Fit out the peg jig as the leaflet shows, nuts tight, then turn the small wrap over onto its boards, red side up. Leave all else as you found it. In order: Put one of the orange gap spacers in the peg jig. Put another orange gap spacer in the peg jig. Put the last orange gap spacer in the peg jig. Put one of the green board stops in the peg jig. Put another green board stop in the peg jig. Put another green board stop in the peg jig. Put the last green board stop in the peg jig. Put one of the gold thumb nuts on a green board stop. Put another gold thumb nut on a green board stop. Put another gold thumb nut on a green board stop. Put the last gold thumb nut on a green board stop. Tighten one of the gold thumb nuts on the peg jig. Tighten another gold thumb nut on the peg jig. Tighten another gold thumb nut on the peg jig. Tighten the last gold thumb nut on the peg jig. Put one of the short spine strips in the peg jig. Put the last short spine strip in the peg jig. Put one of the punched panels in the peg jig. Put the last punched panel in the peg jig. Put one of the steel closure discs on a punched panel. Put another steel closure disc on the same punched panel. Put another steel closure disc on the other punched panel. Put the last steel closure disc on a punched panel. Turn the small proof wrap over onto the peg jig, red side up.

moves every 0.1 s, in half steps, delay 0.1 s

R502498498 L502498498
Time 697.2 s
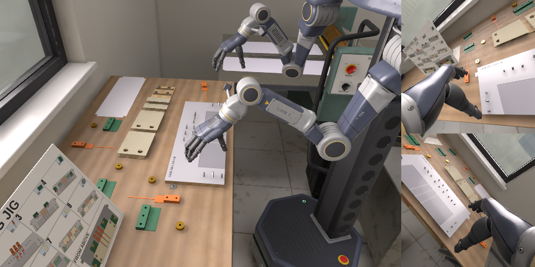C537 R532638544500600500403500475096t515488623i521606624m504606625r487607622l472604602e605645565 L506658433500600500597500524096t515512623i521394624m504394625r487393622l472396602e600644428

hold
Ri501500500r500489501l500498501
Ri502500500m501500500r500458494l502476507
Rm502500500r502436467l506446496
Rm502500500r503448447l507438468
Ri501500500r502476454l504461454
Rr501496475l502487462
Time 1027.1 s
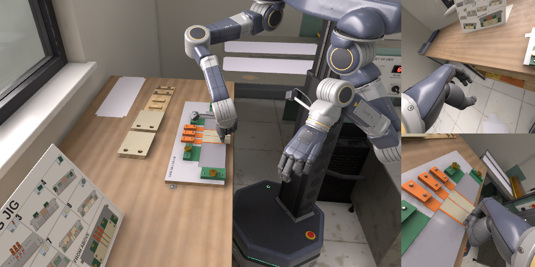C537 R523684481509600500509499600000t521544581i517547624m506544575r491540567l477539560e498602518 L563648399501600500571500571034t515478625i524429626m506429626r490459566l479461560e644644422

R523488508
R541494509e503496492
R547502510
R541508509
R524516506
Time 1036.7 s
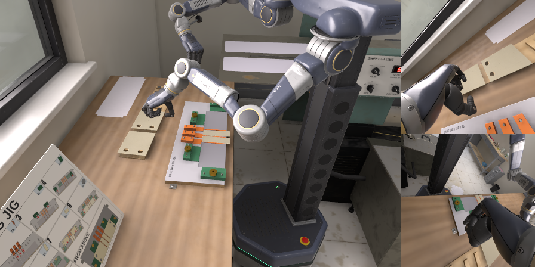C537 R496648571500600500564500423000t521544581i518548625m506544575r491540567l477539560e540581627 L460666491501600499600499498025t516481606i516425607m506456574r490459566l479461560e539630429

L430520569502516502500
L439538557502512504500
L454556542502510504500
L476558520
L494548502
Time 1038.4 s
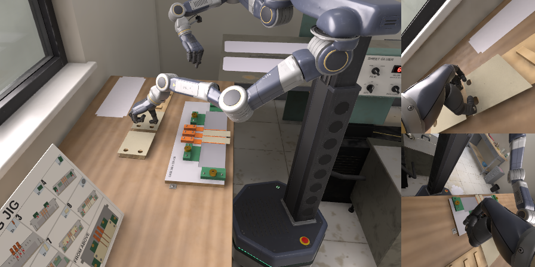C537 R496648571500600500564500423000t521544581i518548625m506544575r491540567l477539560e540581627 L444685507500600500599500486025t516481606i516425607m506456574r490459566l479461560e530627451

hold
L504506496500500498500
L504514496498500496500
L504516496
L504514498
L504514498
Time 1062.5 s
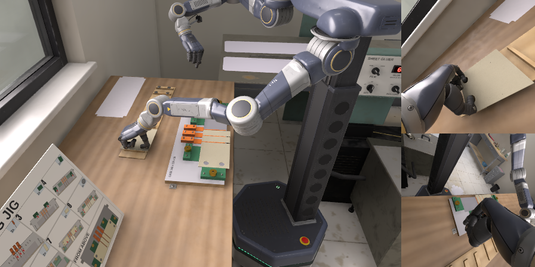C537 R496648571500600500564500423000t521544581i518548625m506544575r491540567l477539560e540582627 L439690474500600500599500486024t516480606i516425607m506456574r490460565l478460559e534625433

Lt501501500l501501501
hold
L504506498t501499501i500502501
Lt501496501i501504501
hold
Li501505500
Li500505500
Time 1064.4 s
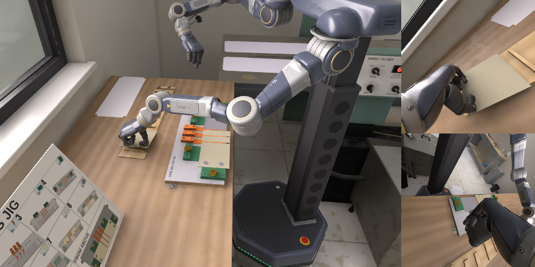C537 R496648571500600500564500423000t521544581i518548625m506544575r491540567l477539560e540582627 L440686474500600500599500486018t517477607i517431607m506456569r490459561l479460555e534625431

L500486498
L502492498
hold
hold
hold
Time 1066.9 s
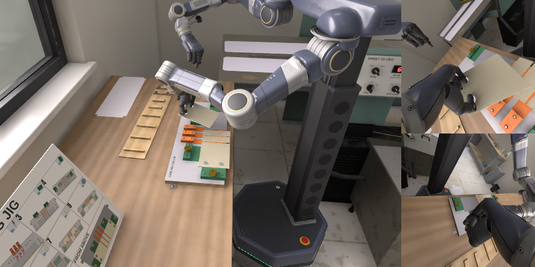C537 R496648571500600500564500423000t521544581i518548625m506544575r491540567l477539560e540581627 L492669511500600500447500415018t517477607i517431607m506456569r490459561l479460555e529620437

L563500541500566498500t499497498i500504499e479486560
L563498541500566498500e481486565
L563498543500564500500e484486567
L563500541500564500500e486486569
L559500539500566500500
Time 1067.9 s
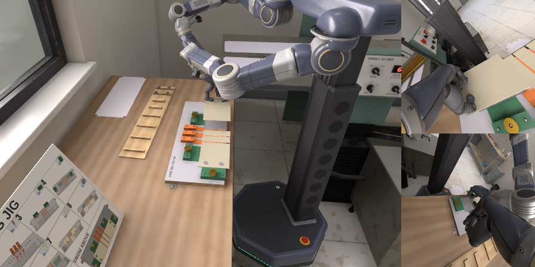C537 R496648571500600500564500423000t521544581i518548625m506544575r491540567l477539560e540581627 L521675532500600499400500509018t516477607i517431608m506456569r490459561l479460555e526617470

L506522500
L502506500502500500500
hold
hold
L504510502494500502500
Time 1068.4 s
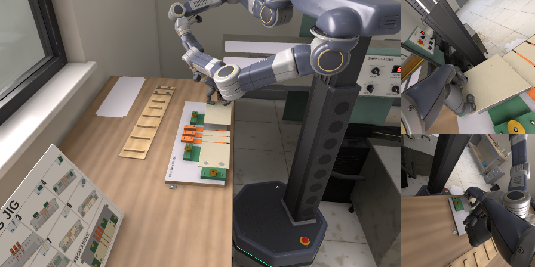C537 R496648570500600500564500423000t521544581i518548625m506544575r491540567l477539560e540581627 L521678532500600500400500509018t516477607i517431608m506456569r490459561l479460555e526618471

L505522506486500503500
L505526506484500503500
L503526506488500503500e509494539
L504524502494500503500e506498527
L502518498498500502500e505502514
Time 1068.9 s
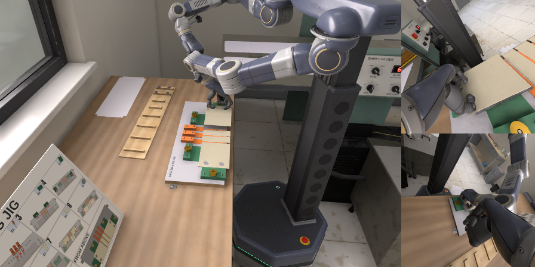C537 R496648571500600500564500423000t521544581i518548625m506544575r491540567l477539560e540581627 L522684534498599489400499509018t516477607i517431608m506456569r490459561l479460555e528617479

L502510496
L502502498
hold
hold
L504502498500500502500
L504508496
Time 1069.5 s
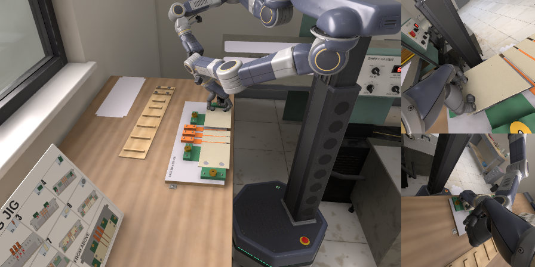C537 R496648571500600500564500423000t521544581i518548625m506544575r491540567l477539560e540581627 L522687534498599488400499510018t516477607i517431608m506456569r490459561l479460555e529618481

L504510494500500502500
L502508494
L501504492
L501500490
L501500492498500500500
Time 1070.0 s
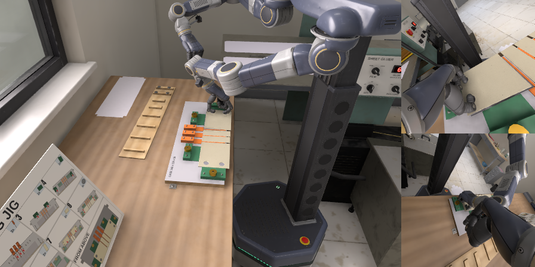C537 R496648571500600500564500423000t521544581i518548625m506544575r491540567l477539560e540581627 L522689533497599488400498510018t516477607i517431608m506456569r490459561l479460555e529619480

L502502494496500500500
L502504498496500502500
L500504498496500502500
hold
L500500498
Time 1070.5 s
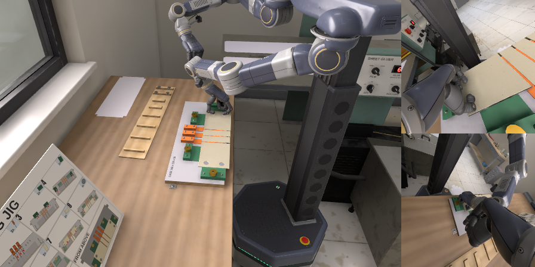C537 R496648571500600500564500423000t521544581i518548625m506544575r491540567l477539560e540581627 L521690532497599485400498510018t516477607i517431608m506456569r490459561l479460555e530619481

hold
L500500498
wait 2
Lt500498499i501503500
Lt500499500i500501500
Lt500501500i500499500
Lt500502500i500498500
Lt499504501i499496500
Lt499504500
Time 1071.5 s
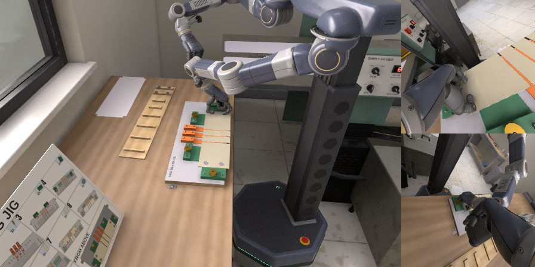C537 R496648571500600500564500423000t521544581i518548625m506544575r491540567l477539560e540582627 L521690532496599485400498510020t516478606i517430607m506456569r490459561l479460555e530619481

Li499496500
Lt500503500
L502498498t500502500
L502490498i500498501
L502480498i500499501
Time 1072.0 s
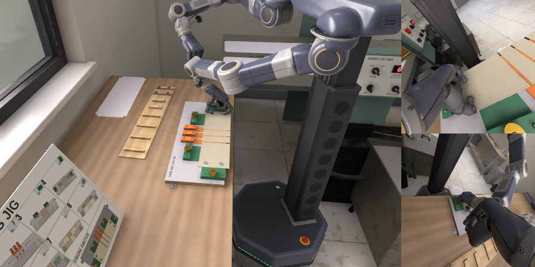C537 R496648571500600500564500423000t521544581i518548625m506544575r491540567l477539560e540582627 L521690532496599485400498510026t516482607i516426607m506456569r490459561l479460555e530619481

L504476498t500499500m500500502r500500502l500500502
L504478498i500501500m500500504l500501503
L502486498t501499500m500500504r500501503
Lm500500503r500500502l501501502
Lm500500502r500500502
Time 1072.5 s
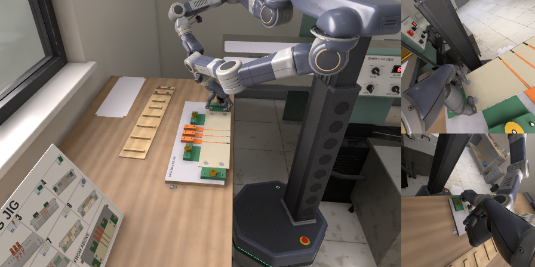C537 R496648571500600500564500423000t521544581i518548625m506544575r491540567l477539560e540581627 L521685532496599485400498510025t516481607i516425608m506456572r490460563l478461558e528617480

Lr500500502l500500501
Ll500500501
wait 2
Rt500500508i499509503
Rt498491529i497528504
Rt496467543i498541503l501500500
Rt495449534i499548497
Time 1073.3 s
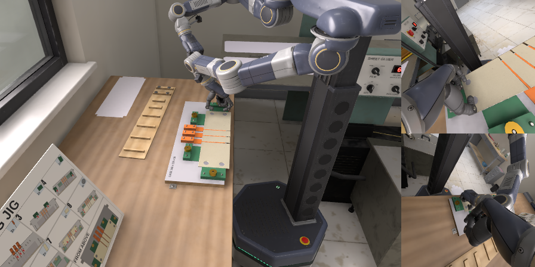C537 R496648571500600500564500423000t520542598i516562628m506544575r491540567l477539560e540581627 L521685532496599485400498510025t516481607i516426608m506456574r490460566l479461559e528617480

Rt497454516i500536495
Rt498471500l501500500
Rt499488498
hold
hold
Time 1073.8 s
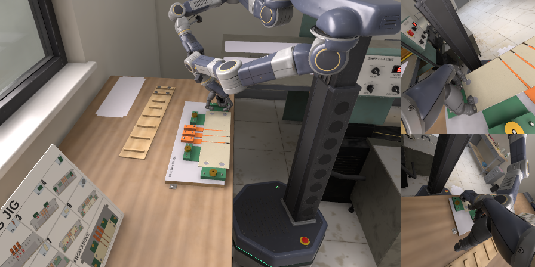C537 R496648571500600500564500423070t515488623i515603625m506544575r491540567l479539560e540581627 L521685532496599485400498510025t516481607i516426608m506456574r490460566l479461559e528617480

Ri500503499
R500500498500502500500t500504501i500496501 L502496498
R486508501500510500500t500511501i500488501 L502478498
R467520505500522500500t500513501 L502458496
R447532512500536500500t500512498i500492499e487522493 L501436488500496500500e484476473
R430542516500546500500t500510493i500492490e483526491 L502424472500488500500e478474452
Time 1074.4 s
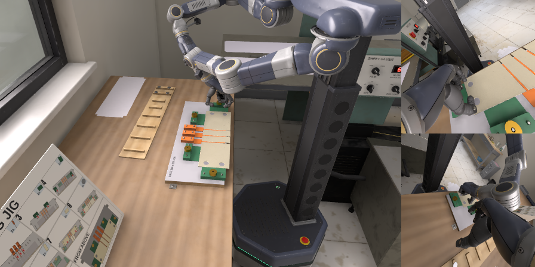C537 R490652572500600499554499416053t515500624i515591626m506544575r491540567l479539560e539584626 L521678531496599485400498509025t516481607i516426608m506456574r490460566l479461559e527616478

R422548516500552500500t500512486i500489484e479532488 L501440440502470500500
R418550515502554500500t501511485i501489484 L501462410504450500500
R419550513502556502500t501512488i501491490 L503474396504442500500
R425554514502556502500t501513494i501490496 L503478396504442500500e532524360
R445564514500540502500t499500500i499501500m500500499r500501499 L502480398504444500500e547520369
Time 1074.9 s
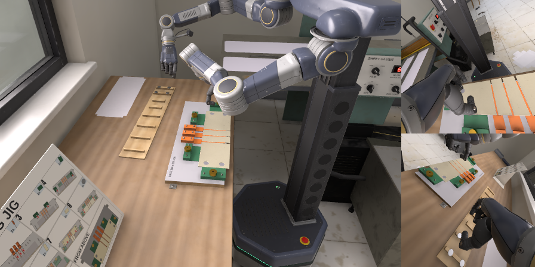C537 R468666576501600500505500400027t516518608i516576608m506544575r491540567l479539560e534593623 L521665511501599487405497470025t516481607i516426608m506456574r490460566l479461559e525618449

R465572509500520502500t500504499i500496499m500500498r500501498l500500498 L502480398504444500500e560522379
R484562503502508502500t501501500i501496500m500500499r499500500l501500500 L503480396504444500500e573524388
R496546500t501503499l500500501 L501480394504444500500e585522399
R502528500t501502499m500500501r500500501l500500501 L501480396502444500500e592518411
R504516498i500498499 L503480396502444500500e594514425
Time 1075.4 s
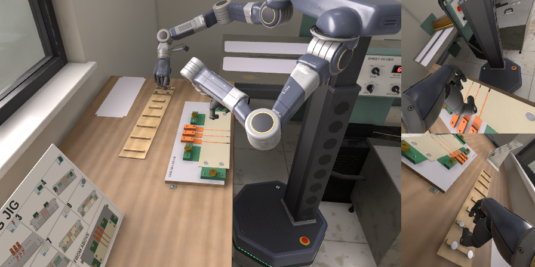C537 R461682578501600500491500400018t517523607i517569608m506544573r490540566l479539560e530603618 L521660482505600494434498425025t516481607i516426608m506456574r490460566l479461559e544624415

R502510498t500505498i500495498m500500498r500500497l500500498 L503480396502444502500e598512436
R502508498t500499500i500499500m501500500r500500499l501500500 L503480396500444504500e599510448
R502506498t500502500i500497500m500500499r500500499l500500499 L503478396500444504500e595508462
Rt500500501i499503501m500500502r500500501l500500501 L503480396500444504500e593506471
Rr500500501 L502480398500444504500e586504481
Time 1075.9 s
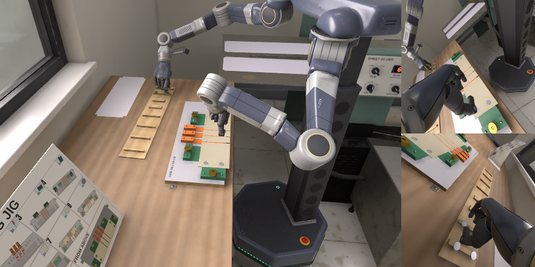C537 R461685578500600500491500400014t517525606i517566607m506543573r490540565l479539559e529605617 L521654453504600498484499401025t516481607i516426608m506456574r490460566l479461559e573628398

Rm500500501 L502480400500444504500e577502488
Ri500501500 L502480404500446504500e567502493
L501482410500452504500e556500497
L502486432500464502500e538498499
L502492456500476502500e522498500
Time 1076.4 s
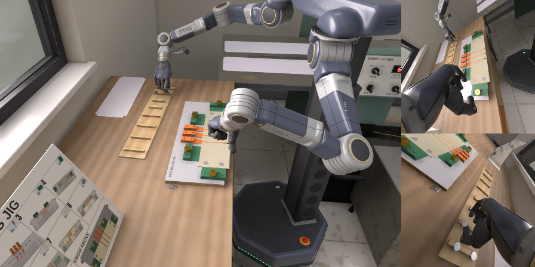C537 R461685578500600500491500400015t517526606i517568608m506543574r490540566l478539559e529605617 L521649427501600500534500406025t516481607i516426608m506456574r490460566l479461559e594629395

L502496478500488502500
hold
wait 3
R502498500
L502500502
hold
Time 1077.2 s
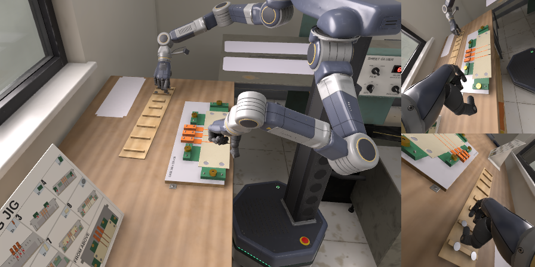C537 R461685578500600500491500400015t517526606i517568608m506543574r490540566l478539559e529605617 L521648423500600500541500409025t516481607i516426608m506456574r490460566l479461559e598629395

L502500502
hold
hold
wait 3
R502506500
R502514500
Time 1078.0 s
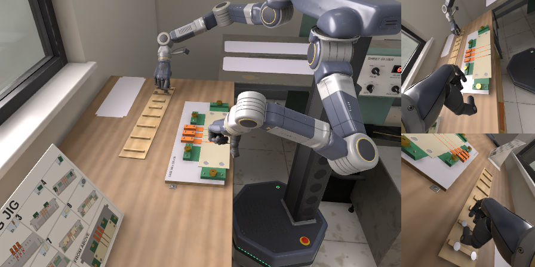C537 R461685578500600500491500400015t517526606i517568608m506543574r490540566l478539559e529605617 L521648423500600500541500409025t516481607i516426608m506456574r490460566l479461559e598629395

R502516500
R500514500498500502500
R502512500
R502512500500500500500
hold
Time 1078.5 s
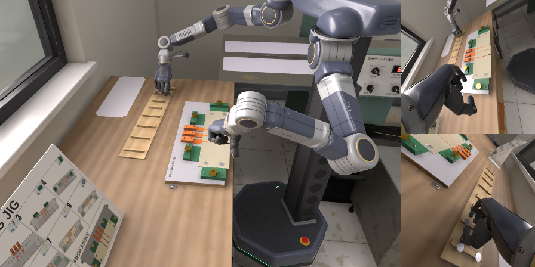C537 R461689578500600499491499400015t517526606i517568608m506543574r490540566l478539559e529608616 L521648423500600500541500409025t516481607i516426608m506456574r490460566l479461559e598629395

R502500500
hold
hold
hold
hold
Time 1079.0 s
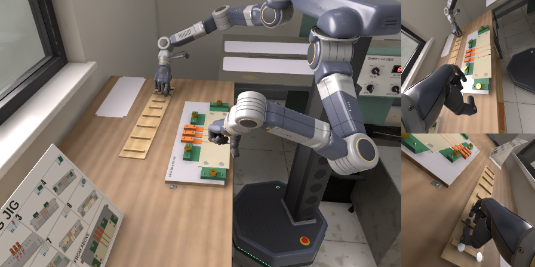C537 R460690578500600500491500400015t517526606i517568608m506543574r490540566l478539559e529609615 L521648423500600500541500409025t516481607i516426608m506456574r490460566l479461559e598629395

Rt500502500i500498500
Rt500505500i500495500
hold
Ri501495500
Ri501495500
Ri501495500
Rt500502500i500495500
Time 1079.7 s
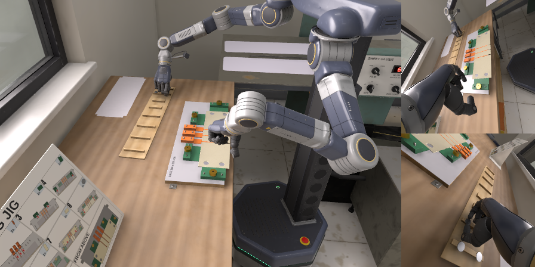C537 R460690578500600500491500400007t517531606i518562608m506543574r490540566l478539559e529609615 L521648423500600500541500409025t516481607i516426608m506456574r490460566l479461559e598629395

Ri499500500
Rt501501499i500498499
Rt501502498i501497498m500500497r500500498l501500498
Ri501496498r500500497
R502494500t500503499i500496499m500500497l501500497
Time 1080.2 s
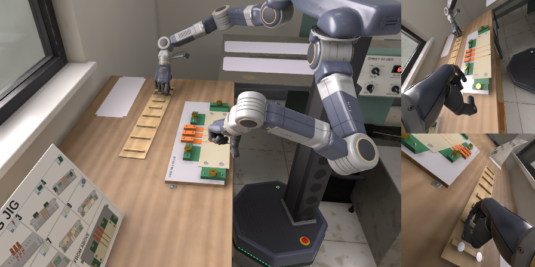C537 R460690578500600500491500400005t517532606i518560608m506543574r490540566l479539559e529609615 L521648423500600500541500409025t516481607i516426608m506456574r490460566l479461559e598629395

R502488500t500503499i501495498m500500497r500500497
R502482500t500504499i501495498m500500497r500500497l500500498
R502478500t500505498i501494497m500500497l500500498
R502474500t500506497i501493497m500500497r500500497l500501498e500480506
R502472500
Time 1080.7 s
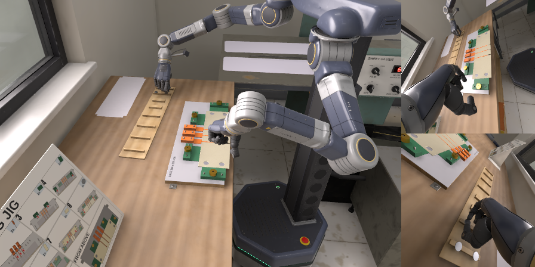C537 R460687578500600500491500400004t518532607i519559608m506543568r490540561l479539555e529607617 L521648423500600500541500409025t516481607i516426608m506456574r490460566l479461559e598629395

R502478500m500500497r500501497l501501498
hold
Rm500500497l500501498
hold
Rm500501498r499501498
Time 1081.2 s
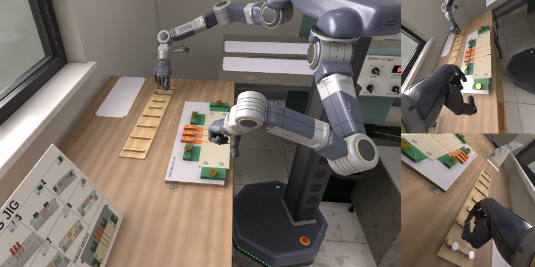C537 R460683578500600500491500400004t518533607i518559608m506544565r491541558l479541553e530604618 L521648423500600500541500409025t516481607i516426608m506456574r490460566l479461559e598629395

R502482500
R502462498l500501499
R513444491500498500500e505464512
R528436478500494500500m500501500r500502499
R549454460500486500500
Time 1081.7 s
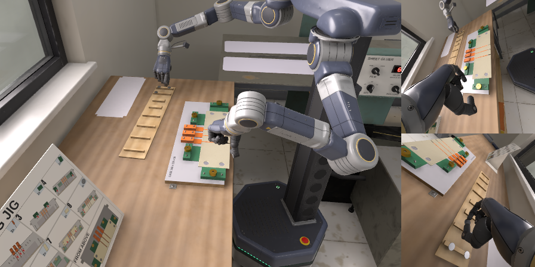C537 R462673577500600500492500400004t518533607i518559608m506545563r490542556l478542551e532597621 L521648423500600500541500409025t516481607i516426608m506456574r490460566l479461559e598629395

R569482441500480500500e517482515
R578496432500478500500e517484513
R580498432500478500500e513494509
R580498434500478500500e506492504
R580500432498478498500e502492502
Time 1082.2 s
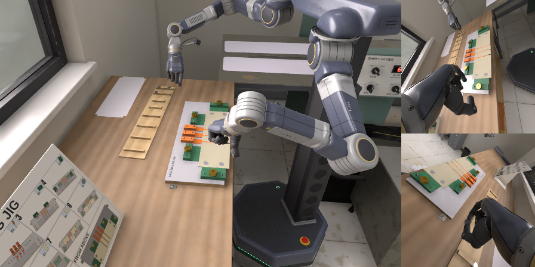C537 R479669562499600500509500400004t518533607i518559608m506545563r490543556l478542551e536593625 L521648423500600500541500409025t516481607i516426608m506456574r490460566l479461559e598629395

R580500432498478498500e492494495
R580498432500478500500
R580500432500478500500
R578502432498478500500e477500484
R571520442500480500500e470506477
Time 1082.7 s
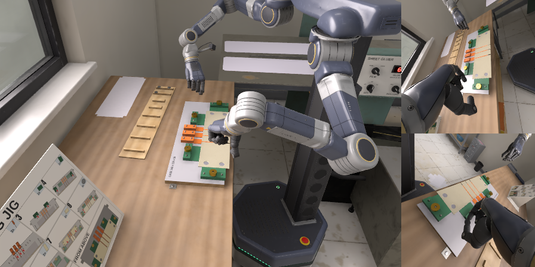C537 R501669543500600500530500405004t518533607i518559608m506545563r490543556l478542551e534591623 L521648423500600500541500409025t516481607i516426608m506456574r490460566l479461559e598629395

R560542451500484500500e468522473
R539552469498490500500e480534480
R515550491e491534487
R502538500
R500522502 L502498502
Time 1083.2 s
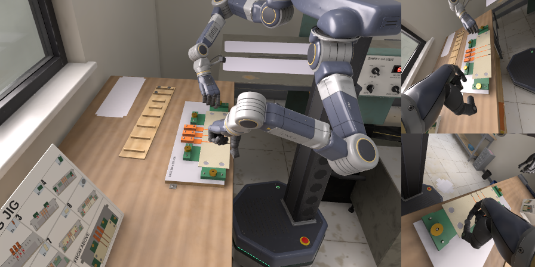C537 R514680532500600500542500409004t518533607i518559608m506545563r490543556l478542551e528597618 L521648423500600500541500409025t516481607i516426608m506456574r490460566l479461559e598629395

R502514502
R502510502
R502510500
R500512500
hold
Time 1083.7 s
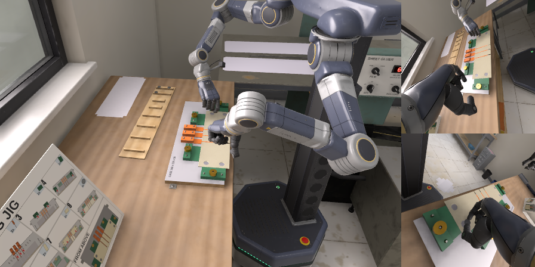C537 R514685532500600500542500409004t518533607i518559608m506545563r490543556l478542551e528600618 L521648423500600500541500409025t516481607i516426608m506456574r490460566l479461559e598629395

R502502500
hold
hold
Rt499505497
hold
R502500502
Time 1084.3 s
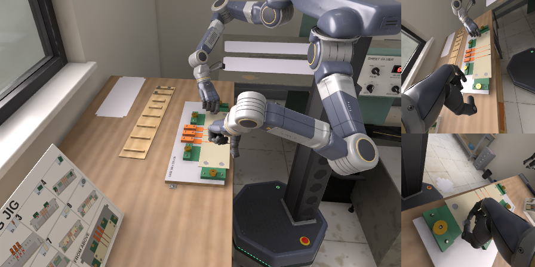C537 R514686532500600500542500409004t518533607i518559608m506545563r490543556l478542551e528601617 L521648423500600500541500409025t516481607i516426608m506456574r490460566l479461559e598629395

R502500504
hold
hold
hold
R502504500
R502510500
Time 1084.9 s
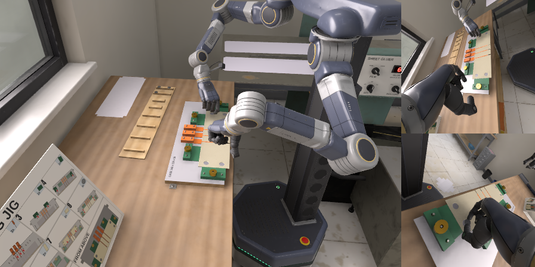C537 R514686532500600500542500409004t517533607i518559608m506545563r490543556l478542551e528601618 L521648423500600500541500409025t516481607i516426608m506456574r490460566l479461559e598629395

R502510502
R500508502
hold
R502502500
hold
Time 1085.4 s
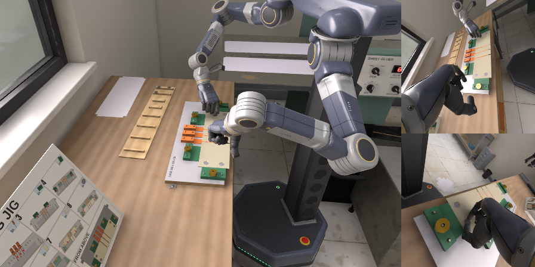C537 R514689532500600500542500409004t517533607i518559608m506545563r490543556l478542551e528603617 L521648423500600500541500409025t516481607i516426608m506456574r490460566l479461559e598629395

hold
Rt500504498i501494497
Rt500501499i500498499
Rt500499500i500501500
Rt500497500i500502500
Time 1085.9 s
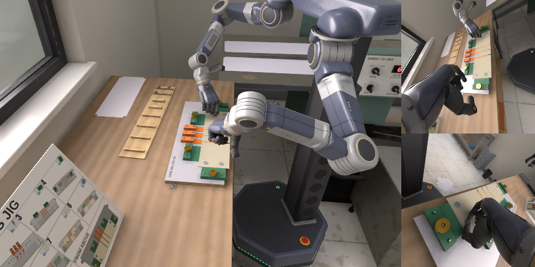C537 R514689532500600500542500409005t517533607i518559608m506545563r490543556l478542551e528603617 L521648423500600500541500409025t516481607i516426608m506456574r490460566l479461559e598629395

Rt500496500i500504500
Rt500495501i500505500
Rt500495500i499508500m500499505r500498504l501498503
Rm500498507l500499503
Rm500498507r500498507l500499504
